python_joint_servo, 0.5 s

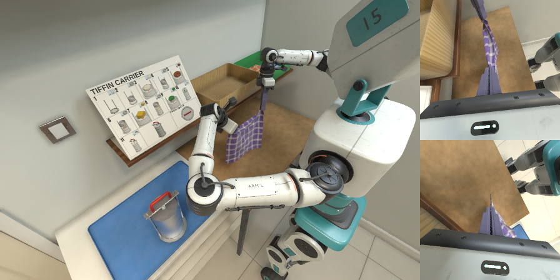R joints 105 35 -89 90 -70 98 -169, 461 -142 314, -10 9 -99, -72 68 13, 2. L joints 100 56 -90 108 -61 61 -45, 458 98 313, 10 -64 -76, -99 0 -13, 2. Torso joints 400. Base. Camera 30 641 900, 54 -49 -69, -70 -71 -5
right.servo_j([1.835, 0.605, -1.548, 1.570, -1.217, 1.716, -2.949])
right.gripper.move(0.002)
left.servo_j([1.743, 0.983, -1.576, 1.891, -1.065, 1.058, -0.781])
left.gripper.move(0.002)
torso.move(0.400)
base.move(0.000, 0.000, 0.000)

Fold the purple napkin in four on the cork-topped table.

right.servo_j([1.831, 0.600, -1.546, 1.556, -1.220, 1.723, -2.983])
right.gripper.move(0.003)
left.servo_j([1.745, 0.983, -1.577, 1.893, -1.077, 1.055, -0.781])
left.gripper.move(0.003)
